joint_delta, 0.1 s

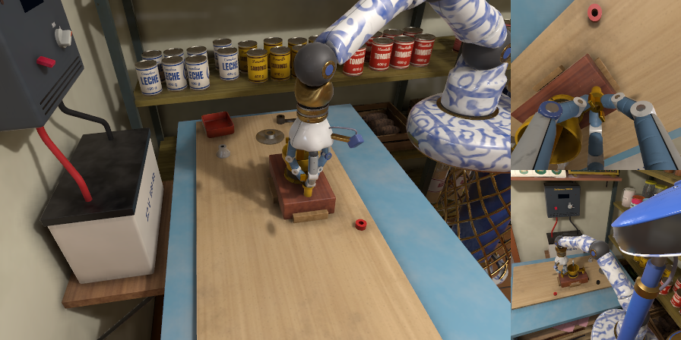R joints -21 48 5 67 -5 65 3, 592 241 116, 0 0 -100, 92 40 0, 12, tips 0 -13 147, 13 8 146, -11 6 147. Torso joints 554. Base. Camera 771 828 593, -9 -80 -60, -99 14 -5

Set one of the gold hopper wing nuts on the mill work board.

R507498514498489504443488t500513493i486490491m516491490 B500500500
